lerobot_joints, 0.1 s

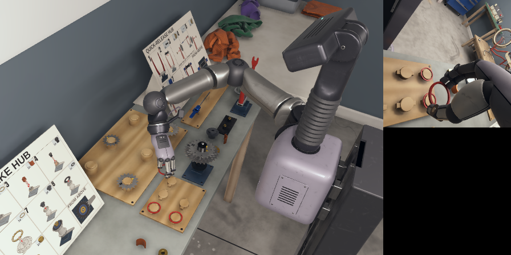R joints 96 31 82 95 -49 -75 -79, 400 31 960, 0 0 -100, -72 70 0, 36, tips 13 15 105, 20 63 105, 6 64 105, -8 36 47. Torso joints 766. Base. Camera 70 747 1816, 26 -71 -66, -90 -43 10
{"j1.pos": 96.1, "j2.pos": 30.7, "j3.pos": 82.0, "j4.pos": 95.3, "j5.pos": -49.0, "j6.pos": -74.6, "j7.pos": -78.6, "grip.pos": 45, "thumb_x.pos": 12.7, "thumb_y.pos": 14.7, "thumb_z.pos": 104.7, "index_x.pos": 19.9, "index_y.pos": 63.2, "index_z.pos": 105.2, "middle_x.pos": 5.6, "middle_y.pos": 64.1, "middle_z.pos": 105.4, "ring_x.pos": -8.2, "ring_y.pos": 35.5, "ring_z.pos": 47.0, "t1.pos": 765.8, "forward.pos": 0.0, "left.pos": 0.0, "turn_left.pos": 0.0}

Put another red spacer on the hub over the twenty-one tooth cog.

{"j1.pos": 101.3, "j2.pos": 35.6, "j3.pos": 84.9, "j4.pos": 98.5, "j5.pos": -44.9, "j6.pos": -79.9, "j7.pos": -76.5, "grip.pos": 26, "thumb_x.pos": 13.3, "thumb_y.pos": 23.5, "thumb_z.pos": 103.7, "index_x.pos": 19.3, "index_y.pos": 59.2, "index_z.pos": 104.7, "middle_x.pos": 4.7, "middle_y.pos": 59.2, "middle_z.pos": 104.4, "ring_x.pos": -8.2, "ring_y.pos": 36.0, "ring_z.pos": 47.0, "t1.pos": 766.3, "forward.pos": 0.0, "left.pos": -0.1, "turn_left.pos": 0.0}
